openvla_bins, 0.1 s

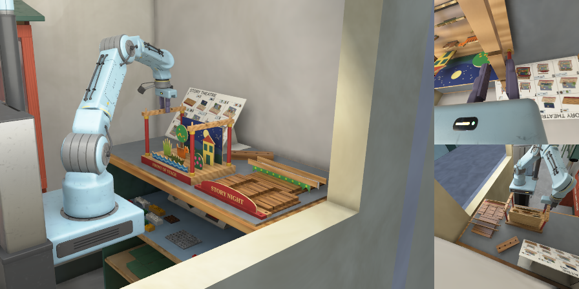R -226 -151 1848, 0 96 28, -65 -22 73, 28. Camera 603, 1 -96 -28

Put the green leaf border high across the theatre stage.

129 117 125 128 128 128 100
